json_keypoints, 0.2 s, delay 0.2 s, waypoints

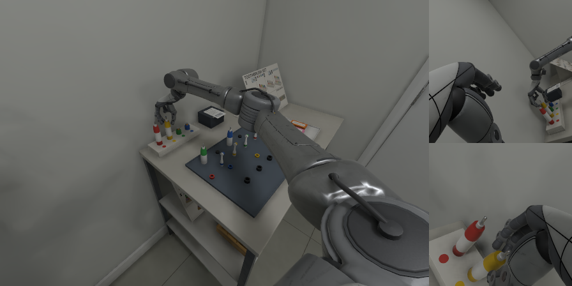R 854 -236 132, 2 2 -100, 73 69 3, 32, tips 15 26 134, 27 75 135, 6 75 135, -11 45 62. L 561 226 369, 42 -51 -75, -44 61 -66, 104, tips 9 10 133, 25 -112 135, 6 -113 135, -11 -113 131. Base. Head -32 37. Camera 131 -46 548, 67 -42 -61, -53 -85 0
{"right": {"points": [852.1, -238.2, 252.3, 835.2, -254.0, 131.7, 873.4, -218.0, 133.0], "thumb": [14.6, 26.2, 133.7], "index": [26.6, 74.8, 135.0], "middle": [5.8, 75.0, 135.0], "ring": [-10.7, 45.4, 62.2]}, "left": {"points": [511.3, 286.7, 459.6, 534.3, 263.4, 328.6, 588.5, 187.7, 410.0], "thumb": [8.8, 10.0, 133.1], "index": [24.9, -112.4, 134.9], "middle": [6.5, -112.6, 135.3], "ring": [-11.4, -113.2, 131.3]}, "base": [0.0, 0.0, 0.000], "head": [-0.560, 0.647]}

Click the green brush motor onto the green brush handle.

{"right": {"points": [824.8, -246.7, 303.8, 806.3, -264.7, 182.9, 849.8, -223.8, 184.9], "thumb": [14.2, 23.0, 133.7], "index": [26.1, 78.3, 135.0], "middle": [6.3, 78.5, 135.0], "ring": [-10.7, 43.9, 70.2]}, "left": {"points": [511.1, 286.9, 459.4, 534.2, 263.6, 328.5, 588.4, 187.9, 409.8], "thumb": [8.8, 9.9, 133.1], "index": [24.9, -112.5, 134.8]}, "base": [-0.1, -0.1, 0.001], "head": [-0.547, 0.645]}
